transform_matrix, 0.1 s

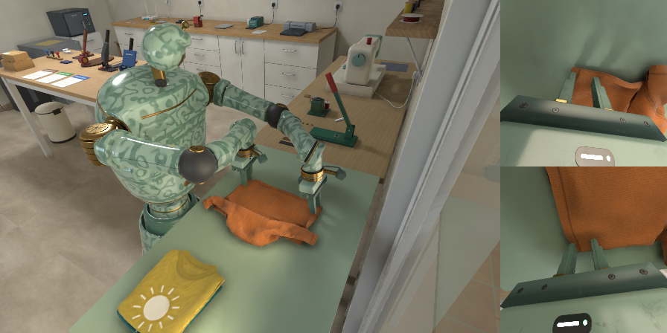R 378 85 819, 1 2 -100, 1 -100 -2, 27. L 654 65 821, 17 -1 -99, -5 -100 0, 30. Base. Camera 836 -614 1492, -43 68 -59, 86 51 -4
right matrix: 1.000 0.008 0.006 0.378 0.008 -1.000 0.017 0.085 0.006 -0.017 -1.000 0.819; gripper: 0.027
left matrix: 0.985 -0.047 0.169 0.654 -0.046 -0.999 -0.011 0.065 0.169 0.003 -0.986 0.821; gripper: 0.030
base: 0.000 0.000 0.000

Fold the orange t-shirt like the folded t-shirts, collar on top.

right matrix: 1.000 0.008 0.006 0.379 0.008 -1.000 0.017 0.085 0.006 -0.017 -1.000 0.818; gripper: 0.030
left matrix: 0.985 -0.047 0.169 0.655 -0.046 -0.999 -0.011 0.066 0.169 0.003 -0.986 0.820
